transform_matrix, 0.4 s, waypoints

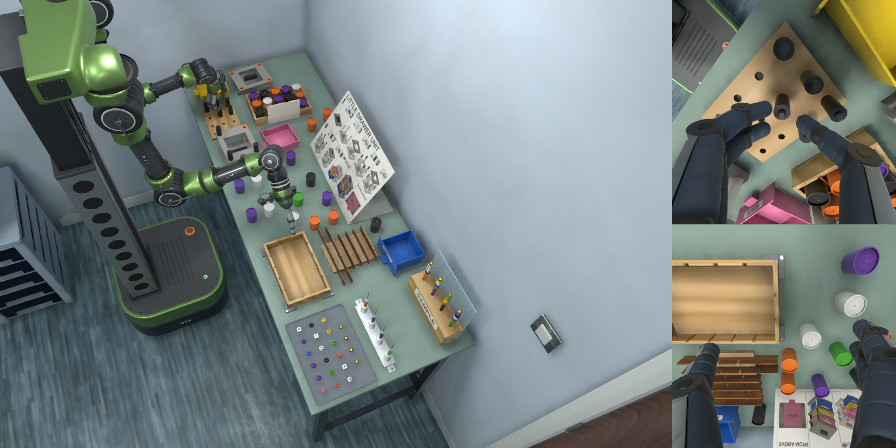R 459 -384 179, 0 0 -100, -9 100 0, 126, tips 0 -75 146, 12 74 147, -12 74 147. L 423 287 83, -2 0 -100, 77 64 -1, 24, tips 0 21 145, 12 -20 146, -12 -20 147. Base. Camera 140 -1304 1669, 27 46 -84, 91 -40 7
right matrix: -0.996 -0.087 -0.001 0.459 -0.087 0.996 0.004 -0.384 0.001 0.004 -1.000 0.179; gripper: 0.126; thumb: 0.000 -0.075 0.146; index: 0.012 0.074 0.147; middle: -0.012 0.074 0.147
left matrix: -0.639 0.769 -0.016 0.423 0.769 0.640 0.001 0.287 0.011 -0.012 -1.000 0.083; gripper: 0.024; thumb: 0.000 0.021 0.145; index: 0.012 -0.020 0.146; middle: -0.012 -0.020 0.147
base: 0.000 0.000 0.000

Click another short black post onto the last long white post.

right matrix: -0.996 -0.087 -0.001 0.459 -0.087 0.996 0.004 -0.384 0.001 0.005 -1.000 0.179
left matrix: -0.633 0.774 -0.004 0.424 0.774 0.633 0.006 0.285 0.007 0.000 -1.000 0.061
